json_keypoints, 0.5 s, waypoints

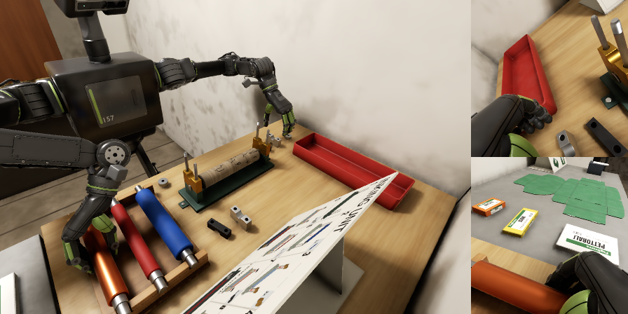R 499 -220 853, 48 0 -88, 1 -100 0, 24, tips 13 26 124, 21 68 125, 4 63 124, -13 62 120, -27 65 109. L 406 442 892, -1 0 -100, -100 -6 1, 74, tips 15 -2 125, 21 -92 125, 4 -92 125, -13 -92 122, -28 -94 108. Base. Camera 867 -193 1321, -59 55 -60, 67 75 3
{"right": {"points": [441.3, -220.8, 958.2, 498.3, -198.2, 852.8, 498.8, -242.4, 852.8], "thumb": [12.9, 26.3, 123.6], "index": [20.8, 67.8, 125.2], "middle": [4.3, 63.1, 124.4], "ring": [-12.6, 61.7, 120.3], "little": [-27.3, 65.1, 108.9]}, "left": {"points": [406.4, 441.9, 1012.1, 358.7, 439.3, 892.4, 452.8, 445.3, 891.8], "thumb": [15.4, -2.5, 124.9], "index": [21.2, -91.6, 125.4], "middle": [4.2, -91.8, 125.3], "ring": [-12.6, -92.2, 121.6], "little": [-27.9, -93.7, 107.5]}, "base": [0.0, 0.0, 0.000]}

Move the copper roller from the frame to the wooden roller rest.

{"right": {"points": [440.5, -221.4, 960.6, 497.3, -188.7, 855.0, 498.0, -253.5, 855.2], "thumb": [15.2, 15.9, 124.5], "index": [20.8, 76.5, 125.2], "middle": [4.3, 75.0, 125.5], "ring": [-12.6, 74.6, 121.3], "little": [-27.2, 78.3, 108.9]}, "left": {"points": [414.1, 420.1, 1028.2, 366.0, 417.4, 908.5, 460.5, 423.4, 907.9], "thumb": [15.4, -2.2, 124.9], "index": [21.2, -91.8, 125.4], "middle": [4.3, -92.0, 125.3], "ring": [-12.5, -92.0, 121.6], "little": [-27.8, -93.9, 108.0]}}
